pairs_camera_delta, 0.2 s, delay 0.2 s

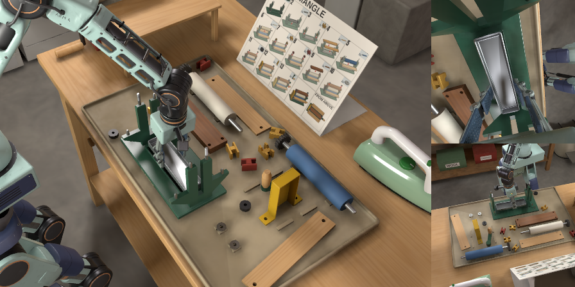R -118 31 1370, -10 54 83, -83 42 -37, 53. Base. Camera 1112, 0 -66 -75

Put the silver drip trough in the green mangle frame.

position x=-1 y=+4 z=+5 rotation rx=+0.5 ry=+0.0 rz=+0.0 grip=-9
